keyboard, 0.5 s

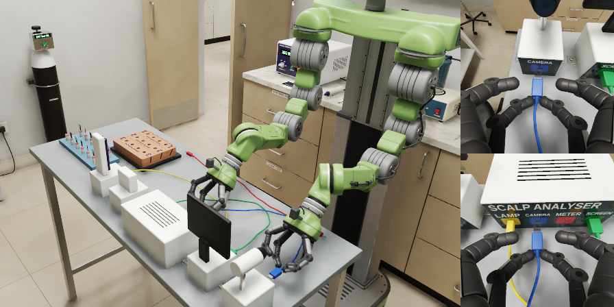R -64 730 1021, -53 70 -48, -67 0 74, 44, tips 18 -30 131, 18 30 131, -18 11 144, -18 -11 144. L 144 730 790, -51 69 -50, -70 0 71, 44, tips 18 30 130, 18 -30 130, -18 -11 144, -18 11 144. Base. Camera 799, 1 47 88, 100 -3 0

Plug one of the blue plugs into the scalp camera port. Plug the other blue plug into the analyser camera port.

R> a8 f8 s4 L> a6 f8 s4 e1
